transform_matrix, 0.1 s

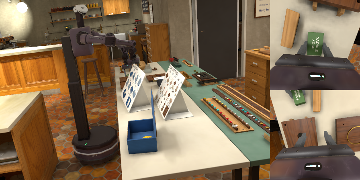R 530 -90 117, 1 28 -96, 100 -3 0, 63. L 466 102 18, 2 -27 -96, -99 -11 1, 51. Base. Camera 403 -2584 687, 4 95 -30, 99 -8 -11
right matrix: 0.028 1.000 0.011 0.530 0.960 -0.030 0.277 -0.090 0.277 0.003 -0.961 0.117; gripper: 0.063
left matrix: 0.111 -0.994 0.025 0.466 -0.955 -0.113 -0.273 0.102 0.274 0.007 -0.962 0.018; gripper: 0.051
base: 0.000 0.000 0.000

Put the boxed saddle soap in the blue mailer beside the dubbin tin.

right matrix: 0.028 1.000 0.012 0.530 0.960 -0.030 0.277 -0.090 0.277 0.004 -0.961 0.117
left matrix: 0.110 -0.994 0.025 0.466 -0.955 -0.113 -0.273 0.102 0.274 0.006 -0.962 0.033; gripper: 0.047
